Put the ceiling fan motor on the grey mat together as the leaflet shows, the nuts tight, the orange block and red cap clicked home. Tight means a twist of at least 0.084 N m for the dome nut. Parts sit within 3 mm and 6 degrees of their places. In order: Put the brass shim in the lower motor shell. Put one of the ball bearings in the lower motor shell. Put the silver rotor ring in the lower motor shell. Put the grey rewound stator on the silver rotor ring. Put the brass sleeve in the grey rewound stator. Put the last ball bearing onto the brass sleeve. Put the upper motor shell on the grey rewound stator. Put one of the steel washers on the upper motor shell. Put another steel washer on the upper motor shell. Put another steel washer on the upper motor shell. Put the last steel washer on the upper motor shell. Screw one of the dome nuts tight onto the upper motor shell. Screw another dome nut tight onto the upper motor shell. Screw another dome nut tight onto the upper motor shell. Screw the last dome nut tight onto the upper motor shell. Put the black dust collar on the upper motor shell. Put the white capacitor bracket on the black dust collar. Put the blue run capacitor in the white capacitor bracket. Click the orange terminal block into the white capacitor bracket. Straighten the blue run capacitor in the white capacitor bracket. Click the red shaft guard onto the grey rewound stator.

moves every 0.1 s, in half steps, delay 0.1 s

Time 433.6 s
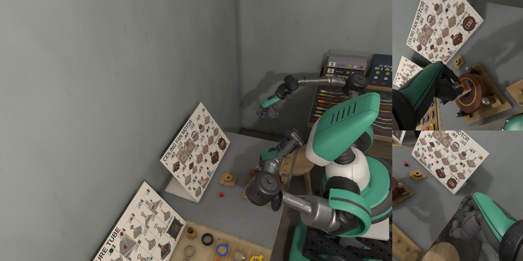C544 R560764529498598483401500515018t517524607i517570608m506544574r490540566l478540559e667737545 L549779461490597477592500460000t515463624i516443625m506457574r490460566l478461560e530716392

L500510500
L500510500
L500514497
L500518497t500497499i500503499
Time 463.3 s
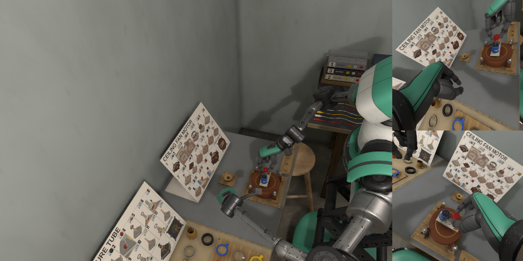C544 R544770455492597479405499531006t515532624i515562625m507545563r490542556l478541551e626736524 L506763407516598506532501405000t515463624i516443625m506456574r490460566l479461560e559703319

R501510502
R501510502
R500510500
R500510500
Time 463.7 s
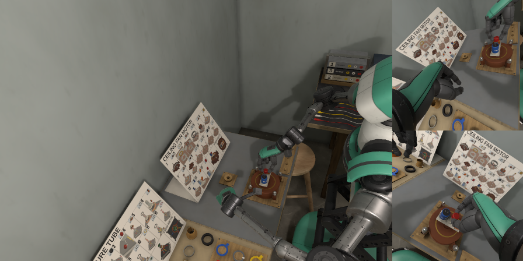C544 R544773455492597479405499531006t515532624i515562625m507545563r490542556l478541551e627737524 L506763407516598506532501405000t515463624i516443625m506456574r490460566l479461560e559703319

R500508500
hold
Rt500510497r499501499l500501500
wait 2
Rt500518494i503482494m500500501r500500501
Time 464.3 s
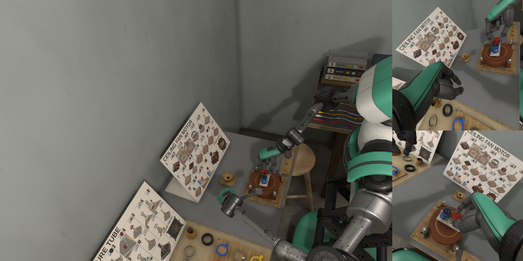C544 R544774455492597479405499531006t515532624i515562625m507545563r490543556l478542551e627737524 L506763407516598506532501405000t515463624i516443625m506456574r490460566l479461560e559703319

Rt502529488i505472487l501499501
Rt503531486i506470485
R500504500t504532486m499500500
R500506500i505470485r500501499l500501499
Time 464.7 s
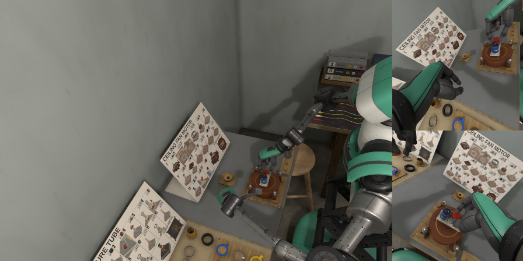C544 R544774455492597479405499531005t514533624i517561625m507545564r490543557l478541552e627737524 L506763407516598506532501405000t515463624i516443625m506456574r490460566l479461560e559703319

R501508502m500500499
R501510502
R501512502
R501514502
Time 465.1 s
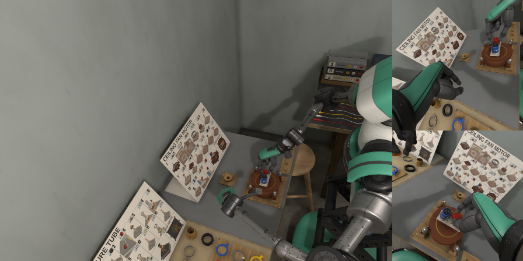C544 R544774455491597479405498531005t514533624i516561625m507545563r490543556l478542551e627737523 L506763407516598506532501405000t515463624i516443625m506456574r490460566l479461560e559703319

R501514502
R501516502
R501520502
R501520502
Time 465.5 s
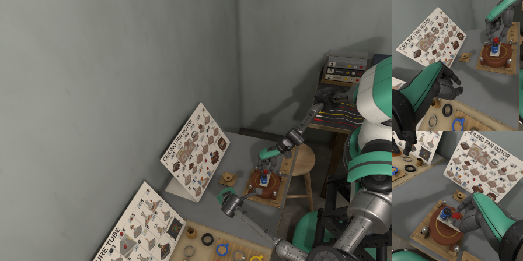C544 R544774455491597478405498531005t515533624i516561625m507545563r490543556l478542551e627737523 L506763407516598506532501405000t515463624i516443625m506456574r490460566l479461560e559703319

R501522502
hold
hold
hold
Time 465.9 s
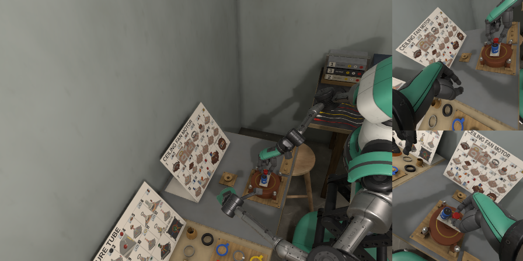C544 R544775455490597478405498531005t515533624i516560624m507545563r490543556l478542551e628738523 L506763407516598506532501405000t515463624i516443625m506456574r490460566l479461560e559703319

hold
R501518502
hold
R501516502
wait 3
R501512502
R501510502
R500508503
R501506502
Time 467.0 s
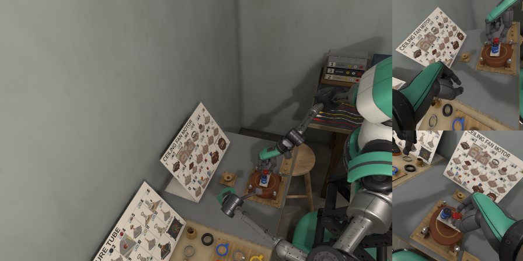C544 R544775455491597478405498531005t515533624i516560624m507545563r490543556l478542551e627738523 L506763407516598506532501405000t515463624i516443625m506456574r490460566l479461560e559703319

R501504502
hold
R501502502
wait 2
R498500501
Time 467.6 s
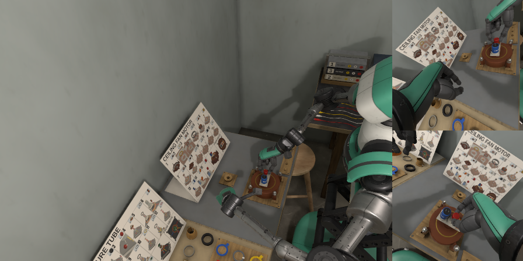C544 R544774455492597479405499531005t515533624i516560624m507545563r490543556l478542551e627738523 L506763407516598506532501405000t515463624i516443625m506456574r490460566l479461560e559703319

hold
hold
R501500502
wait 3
R500498500
hold
R500496500
hold
hold
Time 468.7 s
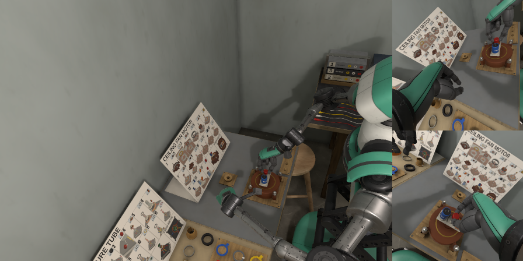C544 R544774455492597479405499531005t515533624i516560624m507545563r490543556l478542551e627738523 L506763407517598506532501405000t515463624i516443625m506456574r490460566l479461560e559703319

R500498500t503525490i504477490 Lt500503500i500497500
Rt501509498i501492498 Lt500508500i499491500
Rt500499500i499500500 Lt500513500i499486500
R500496500t500499500i497501500 Lt500517500i499483500
R500486500t500499499i499501499e497490505 Lt500514500i500486500
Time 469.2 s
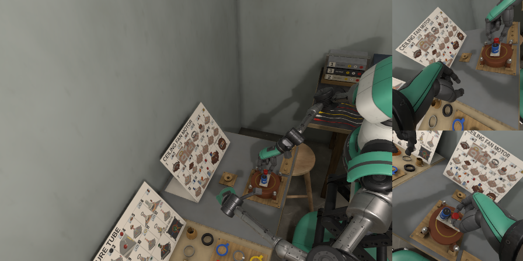C544 R544774455492597479405499531007t514531624i517562625m507545563r490543556l478542551e627738523 L506763407516598506532501405010t515471625i515435625m506456575r490460566l479461560e559703319

R501472502t501499499i499502499e492486506 Li500492500
R501464502t501494500i499506500m500499502r500499501l500499501e492488506
R502466506t500495501i499505501m500499505r500500503l501498504e496490508
R510470522t500491501i499509501m500498507r500499505l500499503e513484520
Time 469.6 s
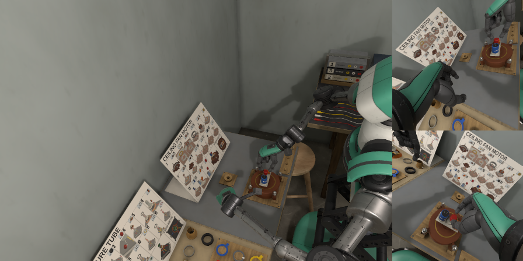C544 R544769455491597479405498531011t515528624i516565625m507545563r490543556l478542551e626735524 L506763407517598506532500405030t515484625i515422625m506456574r490460566l479461560e559703319

R524476542t500489500i499512500m500499507r500497505l501498505e533478532
R534478558i500509500m499500506r500498505l500500503e554472541
R538480567r500499504l500500503e563466544
R538480570r500500502l500500502e571460543
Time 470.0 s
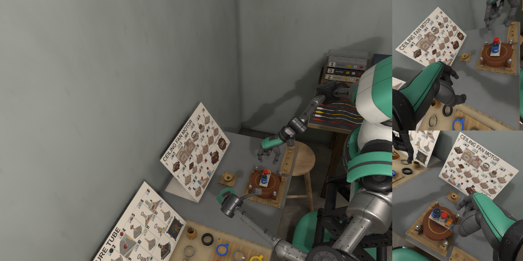C544 R548764463491597479405498531028t515517624i515577625m506543572r490540562l478540556e632731530 L506763407517598506532501405031t515485625i515422625m506456574r490460566l479461560e559703319

R538482570m500500501r500500502e573456539
R535482566r500500502e573452534
R533484563l501500501e568450527
R524486550
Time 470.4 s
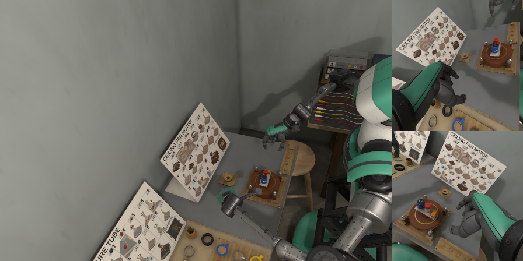C544 R557759479491597479405498531031t515515624i515578625m506543574r490540566l478540558e651719540 L506763407517598506532501405031t515485625i515422625m506456574r490460566l479461560e559703319

R518492532
R508496517l500499501
hold
R500500500
